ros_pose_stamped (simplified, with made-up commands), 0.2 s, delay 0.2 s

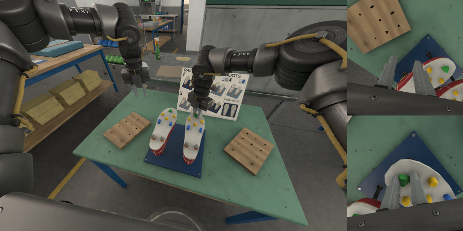R 578 -37 163, 1 0 -100, -59 -81 0, 19. L 579 251 262, 0 0 -100, 40 -91 0, 30. Base. Camera 131 13 590, 70 12 -71, 16 -99 0
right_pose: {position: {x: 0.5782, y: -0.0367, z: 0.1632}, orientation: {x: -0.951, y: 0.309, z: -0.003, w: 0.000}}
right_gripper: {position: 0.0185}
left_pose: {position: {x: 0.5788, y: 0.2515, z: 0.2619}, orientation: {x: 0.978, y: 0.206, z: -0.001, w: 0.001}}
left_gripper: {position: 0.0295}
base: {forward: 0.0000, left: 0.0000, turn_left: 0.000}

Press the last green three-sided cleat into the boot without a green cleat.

right_pose: {position: {x: 0.5773, y: -0.0358, z: 0.1526}, orientation: {x: -0.951, y: 0.309, z: -0.001, w: 0.001}}
right_gripper: {position: 0.0004}
left_pose: {position: {x: 0.5782, y: 0.2519, z: 0.2618}, orientation: {x: 0.978, y: 0.206, z: 0.000, w: 0.002}}
